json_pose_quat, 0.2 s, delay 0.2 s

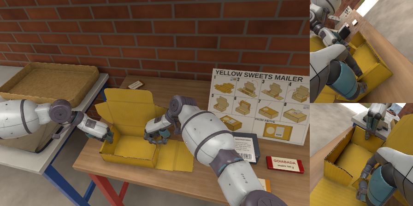R 738 -121 45, -9 0 -100, -2 100 0, 0, tips 25 49 132, 28 67 136, 9 57 77. L 689 114 68, 21 -5 -98, -3 100 -6, 0, tips 23 -45 152, 24 -75 155, 9 -55 82. Base. Camera 239 -356 835, 66 28 -69, 28 -95 -12
{"right": {"position": [0.738, -0.121, 0.045], "rotation": [0.046, 0.008, -0.999, 0.000], "gripper": 0.000, "thumb": [0.025, 0.049, 0.132], "index": [0.028, 0.067, 0.136], "middle": [0.009, 0.057, 0.077]}, "left": {"position": [0.689, 0.114, 0.068], "rotation": [0.105, -0.020, 0.994, -0.028], "gripper": 0.000, "thumb": [0.023, -0.045, 0.152], "index": [0.024, -0.075, 0.155], "middle": [0.009, -0.055, 0.082]}, "base": [0.000, 0.000, 0.000]}

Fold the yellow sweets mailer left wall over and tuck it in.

{"right": {"position": [0.738, -0.121, 0.042], "rotation": [0.048, 0.008, -0.999, 0.000], "thumb": [0.030, 0.068, 0.121], "index": [0.030, 0.053, 0.126], "middle": [0.009, 0.056, 0.078]}, "left": {"position": [0.689, 0.115, 0.067], "rotation": [0.104, -0.009, 0.988, -0.110], "thumb": [0.026, -0.066, 0.144], "index": [0.028, -0.049, 0.144], "middle": [0.009, -0.056, 0.080]}, "base": [0.000, 0.000, 0.001]}
